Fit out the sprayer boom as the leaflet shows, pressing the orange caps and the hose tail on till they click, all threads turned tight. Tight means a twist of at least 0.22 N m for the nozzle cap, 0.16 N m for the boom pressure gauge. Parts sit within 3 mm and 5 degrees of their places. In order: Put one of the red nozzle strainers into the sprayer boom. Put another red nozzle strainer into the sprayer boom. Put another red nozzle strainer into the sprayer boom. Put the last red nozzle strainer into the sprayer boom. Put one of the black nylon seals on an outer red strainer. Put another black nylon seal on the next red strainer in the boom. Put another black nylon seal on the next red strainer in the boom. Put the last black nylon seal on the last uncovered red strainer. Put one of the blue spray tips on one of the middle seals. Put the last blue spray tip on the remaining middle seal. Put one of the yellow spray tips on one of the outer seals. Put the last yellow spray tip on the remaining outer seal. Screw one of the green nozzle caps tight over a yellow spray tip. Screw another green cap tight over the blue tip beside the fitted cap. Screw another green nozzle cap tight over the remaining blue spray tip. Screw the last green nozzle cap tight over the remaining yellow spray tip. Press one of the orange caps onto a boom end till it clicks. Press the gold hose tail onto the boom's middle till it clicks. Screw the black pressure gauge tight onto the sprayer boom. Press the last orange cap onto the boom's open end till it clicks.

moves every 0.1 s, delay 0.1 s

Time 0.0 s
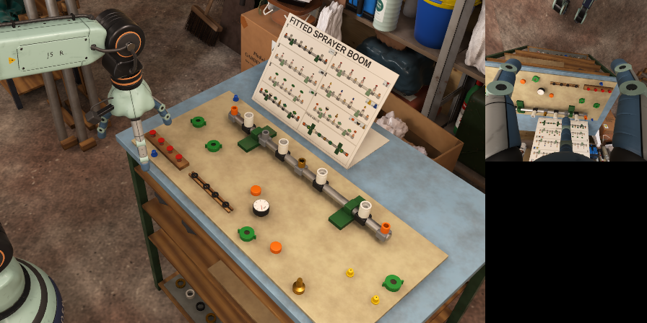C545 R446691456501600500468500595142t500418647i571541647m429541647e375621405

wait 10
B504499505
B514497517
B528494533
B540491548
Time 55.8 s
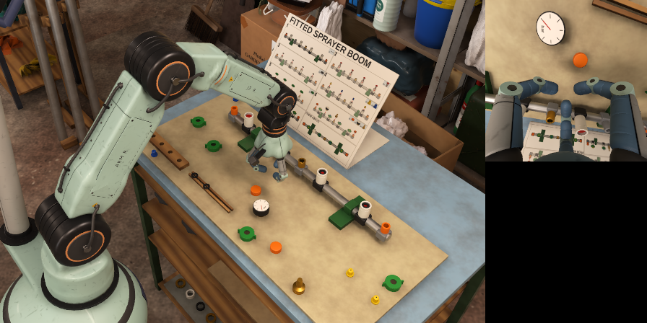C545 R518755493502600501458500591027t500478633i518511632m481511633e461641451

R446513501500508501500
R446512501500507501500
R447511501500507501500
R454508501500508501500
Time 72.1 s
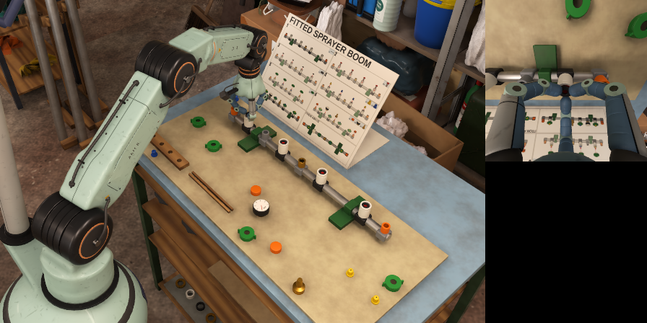C545 R505753551501600501481500598013t500484632i513506632m488507632e460665481

Rt500495500i504502500m496502500
Ri505503500m494503500
hold
Ri503502500m497502500
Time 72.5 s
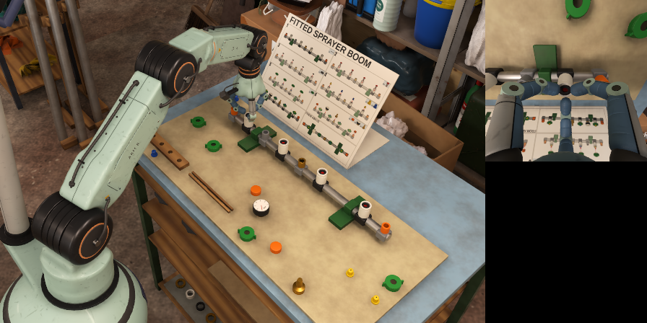C545 R505753551501600501481500598021t500480633i516508632m485508632e460665481

hold
hold
hold
R498497498
R495496496
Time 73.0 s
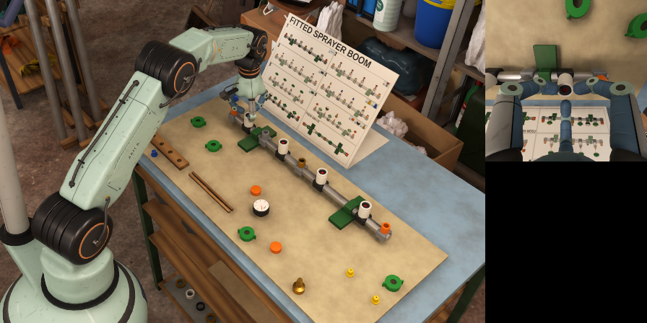C545 R505753551501600501481500598026t500479633i518510632m482510632e460665481

R492497493
R490501491
R493505494
R498510498
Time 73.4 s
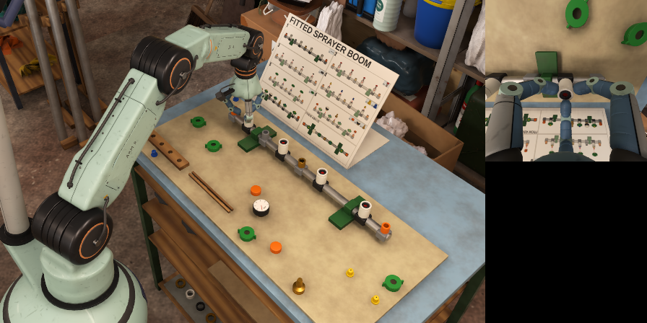C545 R502752548501600501481499598026t500479633i519510632m482510632e458660478

R500512499
R499512499i500501501
R499511499m499501503
Rm497502505
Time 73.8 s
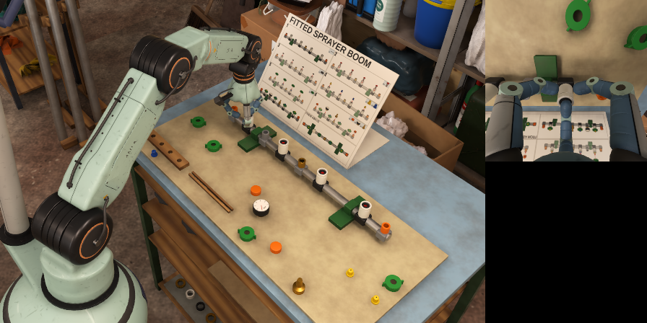C545 R501755548502600501481499598025t500479633i519510632m484509628e458660479

R499508499m497502507
Rm496503508
Rm495503508
Rm495503509
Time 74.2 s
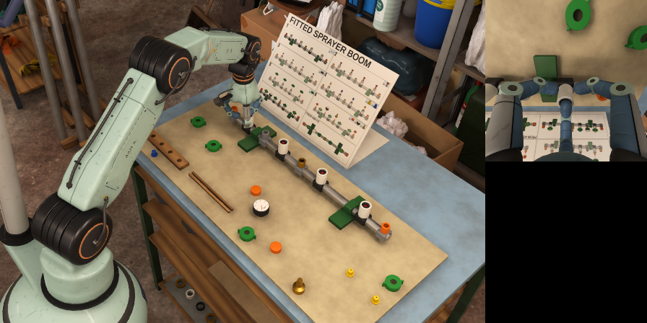C545 R501755548502600502481499598025t500479633i519511633m484509629e458660478

Rm494504509
Rm493504509
Rm493505509
Rm492505509
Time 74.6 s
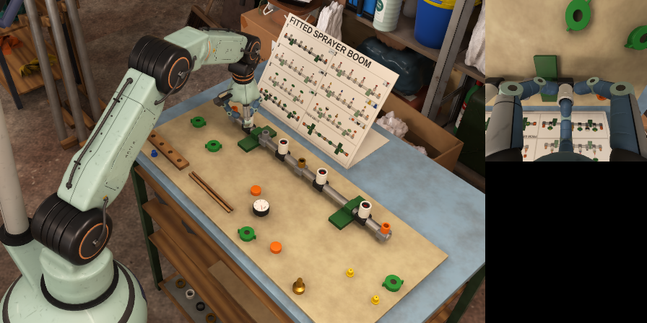C545 R501755547502600502481498598025t500479633i519511633m484509630e458660478

Rm491506509
Rm491506509
R499509500m490506510
R500504500m490507510
R500498500m489507510
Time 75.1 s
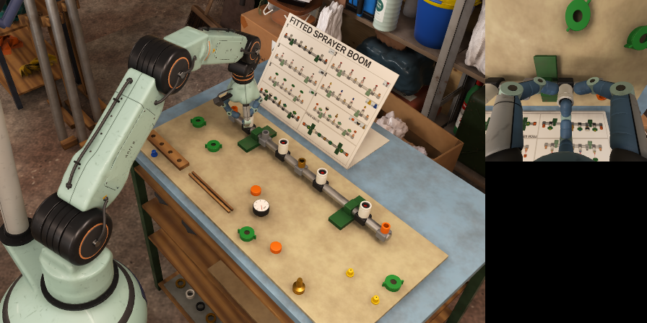C545 R501755547502600502481498598025t500479633i519511633m484509631e458660478

R500494500
R501490500m490507507
R501488500m493504503
R501487500m501499497
